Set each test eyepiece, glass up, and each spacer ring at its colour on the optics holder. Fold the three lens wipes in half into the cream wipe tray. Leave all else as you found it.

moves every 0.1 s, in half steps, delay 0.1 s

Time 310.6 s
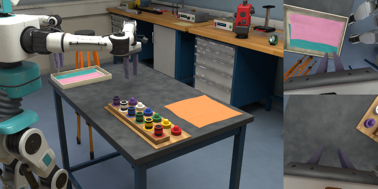C523 R488645659500600500443500418066e476582584 L379644707500600499438499422022e304577717

R560500432498486501500 L500498513500492500500
R560500432498486501514 L500498513500492500503
R560500432500486500500 L500500513500492500500
R562500432499486498514 L500500513500494500500
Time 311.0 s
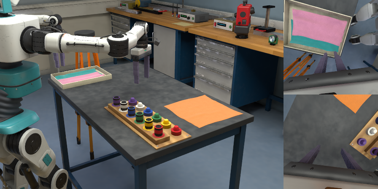C523 R502645645500600500452500412094e475581573 L379644710500600499443499418029e304577717

R562500432499486498500 L499500511500494500500
R562500432500486500514 L500498513500494500504
R562500432500486500500 L500498513502492499500
R561502434499486498506 L502500512502492499503
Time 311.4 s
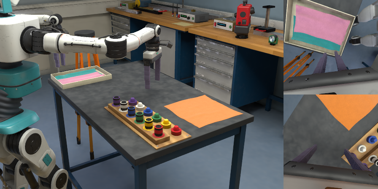C523 R516645629499600500462500408122e473580567 L379644713500600499447499415033e304577717

R560500432499486498500 L499500511500494500500
R562500432499486498500 L499500511500494500500
R563506434497486499500 L500498513500492500500
R561514434497488499500 L500498513500492500505
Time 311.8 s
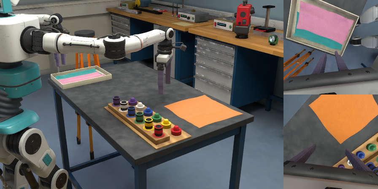C523 R530646615500600500472500404128e473580566 L379644715500600500452500412036e304577717

R558528439500490500500 L502500512500494500500
R556540446 L500500513500494500500
R548548459 L501500510500494500500
R537548471 L501500508500494500500
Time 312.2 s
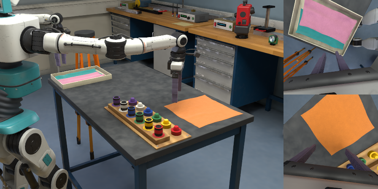C523 R542652602499600501477500403128e474583572 L379644718500600499456499410041e304577717

R526540481 L500500506500496500500
R517528488 L499500504500498500503
R509512495
R504504499
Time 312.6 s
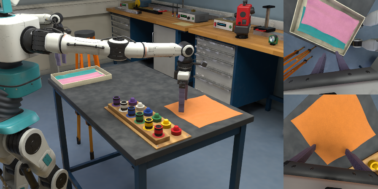C523 R547660598499600500478500403128e475585579 L379644719500600499459499409041e304577717

hold
hold
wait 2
R500502500
R500506500
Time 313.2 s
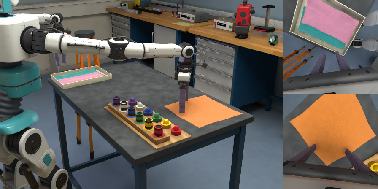C523 R547660598500600500477500403128e475585579 L379644719500600499459499409044e304577717

R500508500
R500508500
R501508502
R501508502
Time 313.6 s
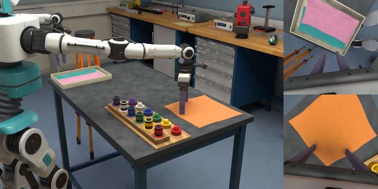C523 R547662598500600500477500403128e475586580 L379644719500600499459499409044e304577717

R500510500
R500500500
hold
hold
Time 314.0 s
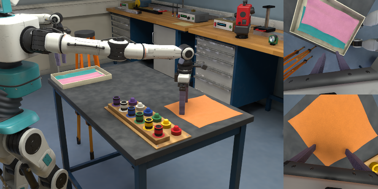C523 R547662598500600500478500403128e475586580 L379644719500600499459499409044e304577717

hold
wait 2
R501502502
R497502505499498498500
R494502513
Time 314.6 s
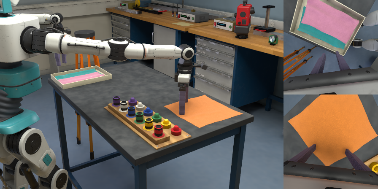C523 R547662598500600500478500403128e475586578 L378644719500600499459499409044e304577717

R488504521
R484504528
R479506534
R477506535
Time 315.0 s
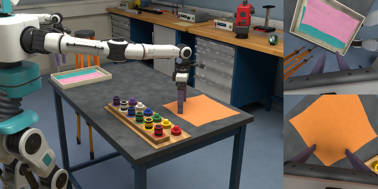C523 R545662602501600500478500402128e475586575 L378644719500600499459499409044e304577717

R476506537
R476506537
R476506537
R476506537
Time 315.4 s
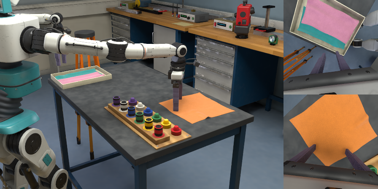C523 R540662609501600499478500402128e474585573 L378644719500600499459499409044e304577717

R476506537
R476506537
R476506537
R476506537
